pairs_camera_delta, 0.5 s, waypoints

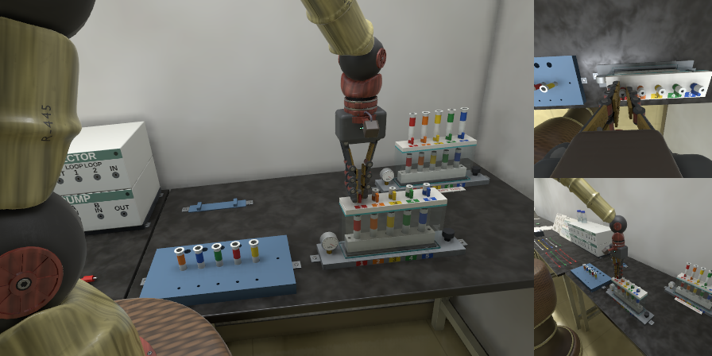R 200 26 786, 9 90 43, 99 -10 1, 12. Base. Camera 1352, -9 -90 -43

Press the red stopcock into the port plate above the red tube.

position x=+0 y=+11 z=+4 grip=-12 | base forward=+0 left=+0 turn_left=+0.0
